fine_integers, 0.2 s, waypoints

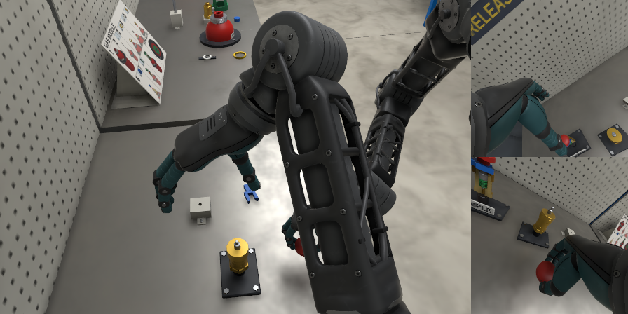R 317 -137 931, 0 1 -100, 93 -38 0, 40, tips 15 19 124, 24 74 125, 7 74 125, -10 42 57. L 508 -12 1300, 0 0 -100, -100 0 0, 96, tips 15 12 123, 21 -106 124, 4 -106 125, -13 -107 122. Base. Camera 486 322 1669, -3 -73 -69, -100 8 -5
31736,-13730,93080,-26029,-17524,-91,4004,1494,1865,12433,2379,7378,12534,675,7360,12494,-977,4159,5706,50841,-1222,129953,22215,-22212,-2,9600,1509,1199,12309,2108,-10568,12423,399,-10622,12529,-1252,-10688,12155,0,0,0

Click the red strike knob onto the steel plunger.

38433,-13005,100284,-24547,-19549,-95,2560,1814,5442,11313,2169,5613,12125,611,5590,11905,-1079,4304,5565,50860,-1223,129959,22222,-22206,-6,9600,1509,1199,12309,2107,-10568,12423,399,-10622,12529,-1252,-10688,12155,-34,2,-1
